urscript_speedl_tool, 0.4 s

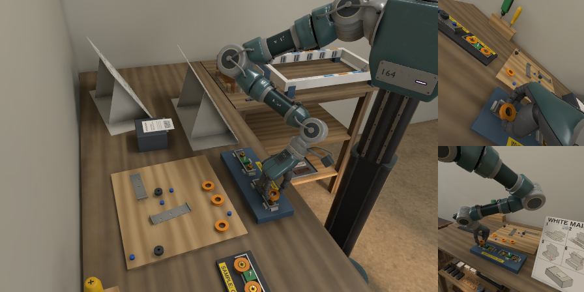R 195 685 682, 1 100 0, -94 1 -35, 33, tips 15 23 124, 24 71 126, 6 71 125, -10 42 56, -22 41 51. Base. Camera 754, 3 60 80, 100 -4 0

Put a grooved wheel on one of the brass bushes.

speedl(in_tool([0.003, -0.001, 0.014, 0.00, 0.00, 0.00]), a=5)
rq_move(207)
set_thumb([0.000, 0.000, 0.000])
set_index([0.000, 0.000, 0.000])
set_middle([0.000, 0.000, 0.000])
set_ring([0.000, 0.000, 0.000])
set_little([0.000, 0.000, 0.000])
set_base([0.000, 0.000, 0.000])
